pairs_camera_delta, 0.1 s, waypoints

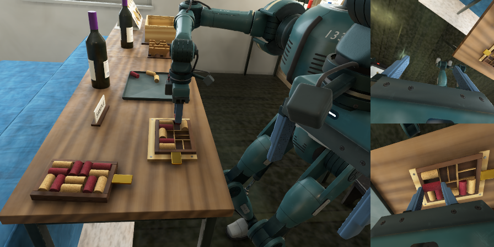R -24 -30 793, -8 82 56, 9 57 -82, 44. L 150 74 298, -8 83 56, -37 -54 75, 110. Base. Camera 1302, 8 -83 -56

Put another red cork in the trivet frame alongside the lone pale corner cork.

R: position x=-1 y=+12 z=+8 rotation rx=-0.1 ry=+0.5 rz=+0.5 grip=-3 | L: position x=+0 y=+0 z=+0 | base forward=+0 left=+0 turn_left=+0.0
